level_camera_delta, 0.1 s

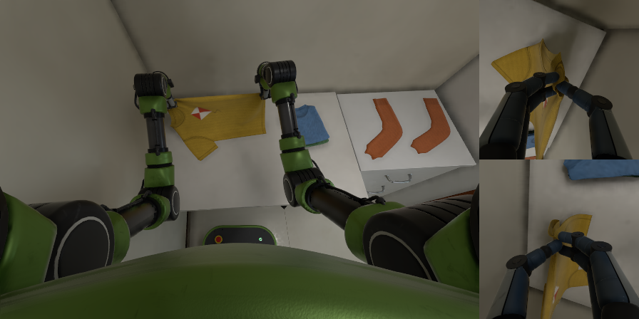R 99 664 595, 0 98 21, 34 20 -92, 0, tips 0 -4 141, 12 7 144, -12 5 144. L -276 665 550, 0 98 21, -24 -20 95, 0, tips 0 5 141, 12 -8 144, -12 -7 144. Base. Camera 1657, 0 92 40, 100 0 0

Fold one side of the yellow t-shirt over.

R500490506501499500500t500522486i500481490m500482490 L499489506501499501500t500478487i500520490m500519490
